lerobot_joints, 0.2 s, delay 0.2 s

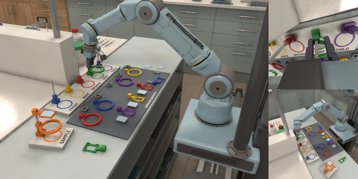R joints -2 43 -6 75 -9 59 -21, 706 -14 975, 19 1 -98, -1 -100 -1, 27. Torso joints 503. Camera 20 972 1529, 34 -79 -51, -92 -39 -2
{"j1.pos": -1.9, "j2.pos": 43.3, "j3.pos": -6.2, "j4.pos": 75.3, "j5.pos": -8.9, "j6.pos": 59.1, "j7.pos": -21.2, "grip.pos": 38, "t1.pos": 503.4}

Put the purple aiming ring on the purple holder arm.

{"j1.pos": -2.7, "j2.pos": 39.3, "j3.pos": -6.3, "j4.pos": 81.3, "j5.pos": -8.4, "j6.pos": 56.8, "j7.pos": -20.2, "grip.pos": 38, "t1.pos": 503.4}
